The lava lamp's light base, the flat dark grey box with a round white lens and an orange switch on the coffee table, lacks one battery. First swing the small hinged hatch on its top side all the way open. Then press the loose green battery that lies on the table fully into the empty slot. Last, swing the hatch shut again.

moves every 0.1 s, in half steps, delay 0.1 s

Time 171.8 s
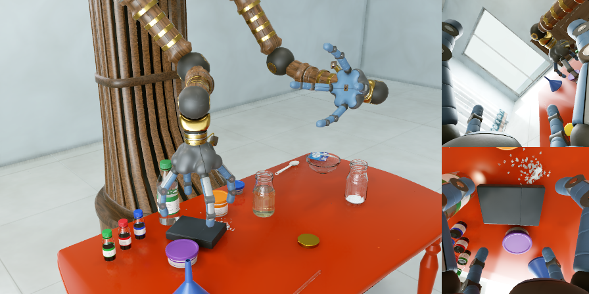C522 R482648513500600500536500407163t500408679i591499679m500591679r408500679e475578617 L573581565426476437433515573196t500610679i610500679m500390679r390500679e555586686

hold
hold
hold
L497498501
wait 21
R497518501
R497536501
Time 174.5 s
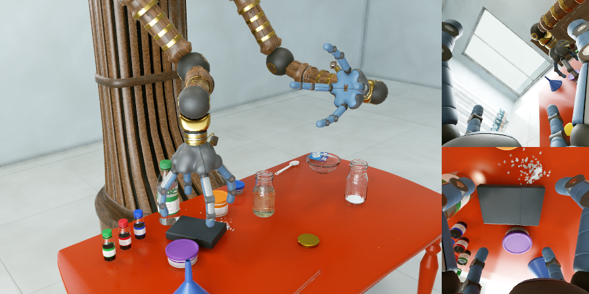C522 R482648513500600500536500407163t500408679i591500679m500591679r408500679e475578617 L573581566426476437433515573196t500610679i610500679m500390679r390500679e555586686

R497548501
R497550501500502500500
R496544500e496502494
R495534502
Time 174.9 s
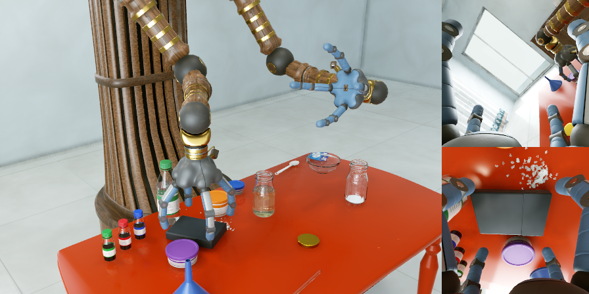C522 R482659513500600500536500407163t500408679i591499679m500591679r408500679e472580617 L573581566426476437433515573196t500610679i610500679m500390679r390500679e555586686

R497528503
R495526502
R497522501
R497518501
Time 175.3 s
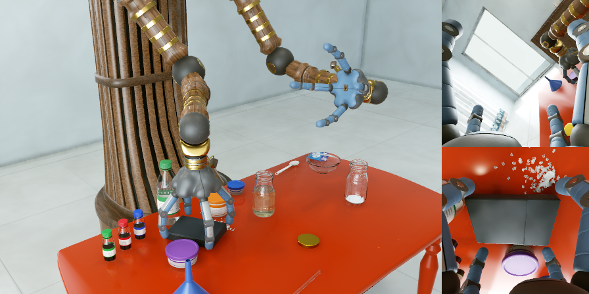C522 R481665514500600500536500407163t500408679i591499679m500591679r408500679e471580617 L573581566426476437433515573196t500610679i610500679m500390679r390500679e555586686

R498514499
R500512500
hold
hold
